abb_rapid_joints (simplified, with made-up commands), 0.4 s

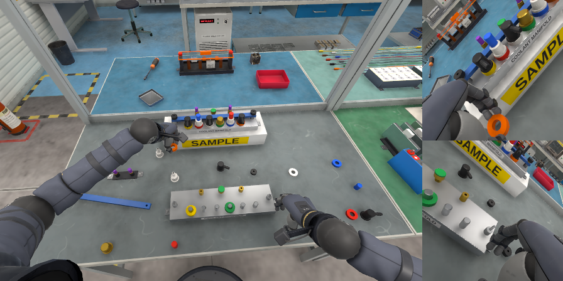R joints 8 59 -54 135 7 -65 59, 347 -184 78, 0 0 -100, 97 24 0, 43, tips 15 18 124, 24 75 125, 6 75 125, -10 40 66, -21 39 59. L joints 27 39 -39 104 25 -69 38, 555 217 102, 0 0 -100, -100 7 0, 26, tips 14 -24 124, 24 -65 126, 6 -65 125, -9 -40 58, -21 -40 53. Torso joints 849. Base. Camera 126 10 694, 62 8 -78, 14 -99 0
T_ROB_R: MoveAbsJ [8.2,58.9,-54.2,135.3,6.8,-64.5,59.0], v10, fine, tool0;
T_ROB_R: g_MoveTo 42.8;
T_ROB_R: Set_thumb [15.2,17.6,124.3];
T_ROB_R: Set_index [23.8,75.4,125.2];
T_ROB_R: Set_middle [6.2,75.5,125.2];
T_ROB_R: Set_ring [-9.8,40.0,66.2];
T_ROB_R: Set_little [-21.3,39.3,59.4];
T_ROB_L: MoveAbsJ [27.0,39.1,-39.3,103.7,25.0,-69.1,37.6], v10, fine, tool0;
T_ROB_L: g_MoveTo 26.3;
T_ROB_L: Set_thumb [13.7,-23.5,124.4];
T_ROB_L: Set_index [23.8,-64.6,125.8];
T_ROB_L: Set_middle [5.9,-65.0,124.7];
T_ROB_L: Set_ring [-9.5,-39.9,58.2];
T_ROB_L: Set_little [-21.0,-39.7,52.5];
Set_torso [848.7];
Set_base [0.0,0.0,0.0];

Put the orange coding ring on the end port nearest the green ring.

T_ROB_R: MoveAbsJ [-0.4,75.2,-46.7,133.5,6.7,-53.3,72.9], v300, fine, tool0;
T_ROB_R: g_MoveTo 43.3;
T_ROB_R: Set_thumb [14.5,17.5,124.4];
T_ROB_R: Set_index [23.7,75.7,125.2];
T_ROB_R: Set_ring [-9.9,40.0,65.9];
T_ROB_R: Set_little [-20.9,38.9,59.1];
T_ROB_L: MoveAbsJ [24.9,30.9,-45.2,110.7,15.5,-76.8,42.7], v300, fine, tool0;
T_ROB_L: g_MoveTo 11.5;
T_ROB_L: Set_thumb [16.7,-37.9,121.4];
T_ROB_L: Set_index [23.0,-55.6,123.8];
T_ROB_L: Set_middle [5.9,-61.0,123.7];
T_ROB_L: Set_ring [-9.9,-41.2,56.5];
T_ROB_L: Set_little [-21.0,-40.7,51.8];
